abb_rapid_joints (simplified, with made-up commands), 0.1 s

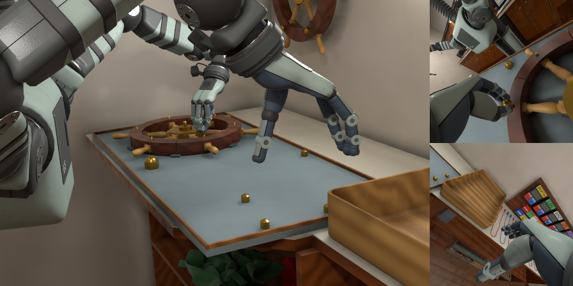R joints 171 65 45 96 83 -19 -68, 441 -410 241, 0 1 -100, 100 7 0, 81, tips 13 -10 103, 18 89 104, 3 90 105, -11 90 102. L joints 138 38 -15 74 -53 -92 -104, 413 391 76, -3 -3 -100, 57 82 -5, 8, tips 13 -29 104, 20 -49 105, 5 -50 105, -8 -35 47. Torso joints 628. Base. Camera 267 -1051 438, 11 96 -27, 99 -14 -7
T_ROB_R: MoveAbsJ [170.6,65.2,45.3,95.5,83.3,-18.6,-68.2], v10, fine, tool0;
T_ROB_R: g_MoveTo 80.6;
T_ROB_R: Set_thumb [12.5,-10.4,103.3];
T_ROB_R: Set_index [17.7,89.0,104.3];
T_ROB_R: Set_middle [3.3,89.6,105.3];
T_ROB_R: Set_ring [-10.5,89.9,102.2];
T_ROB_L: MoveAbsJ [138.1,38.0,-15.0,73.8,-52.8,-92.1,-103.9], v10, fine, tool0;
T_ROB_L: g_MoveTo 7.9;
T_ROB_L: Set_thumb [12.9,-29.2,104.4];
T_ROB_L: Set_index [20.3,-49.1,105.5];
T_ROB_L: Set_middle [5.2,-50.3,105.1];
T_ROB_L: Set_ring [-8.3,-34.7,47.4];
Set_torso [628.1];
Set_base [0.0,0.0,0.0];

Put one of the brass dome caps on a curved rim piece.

T_ROB_L: MoveAbsJ [137.9,37.7,-15.4,73.9,-53.2,-91.4,-104.1], v20, fine, tool0;
T_ROB_L: g_MoveTo 0.0;
T_ROB_L: Set_thumb [13.5,-39.5,100.5];
T_ROB_L: Set_index [18.5,-42.5,103.3];
T_ROB_L: Set_middle [5.0,-44.9,103.0];
T_ROB_L: Set_ring [-8.3,-35.6,46.5];
Set_base [0.0,-0.1,0.0];
